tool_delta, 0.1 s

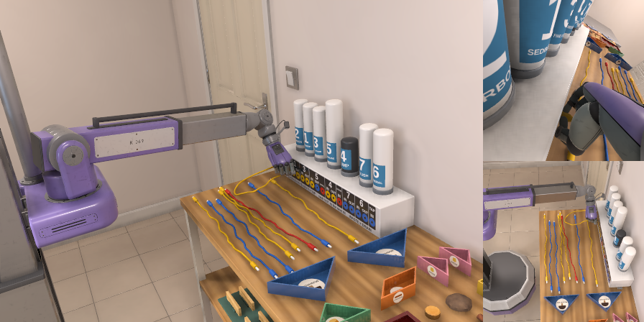R 97 733 1598, 13 97 18, 35 12 -93, 0, tips 16 37 105, 19 58 103, 7 32 69, -8 29 64, -17 31 56. Base. Camera 767, -4 38 92, 99 11 0

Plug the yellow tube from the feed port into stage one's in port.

R510498501499501506500t506525477i506478480m500500500r499500499l501500501 B500500500
